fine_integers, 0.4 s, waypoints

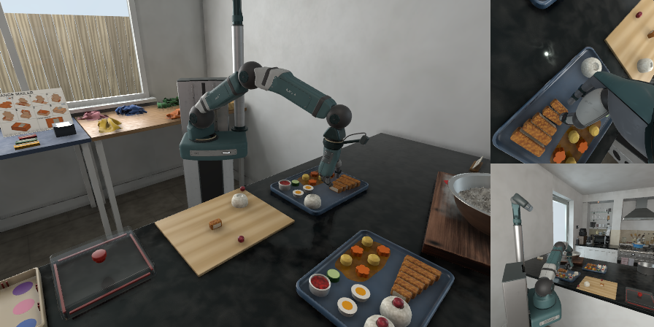R 446 492 59, -41 42 -81, 45 -67 -59, 13, tips 16 27 124, 16 65 126, 7 43 69. Base. Camera 1297 139 523, -91 4 -42, 5 100 -1
44605,49151,5907,-24251,-7879,3711,1273,1579,2658,12433,1551,6520,12580,677,4342,6906,0,0,0

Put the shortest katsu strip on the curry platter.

50248,36224,8108,-21708,-13596,3535,1235,1487,2730,12434,1553,6626,12579,611,4329,7372,6,1,5
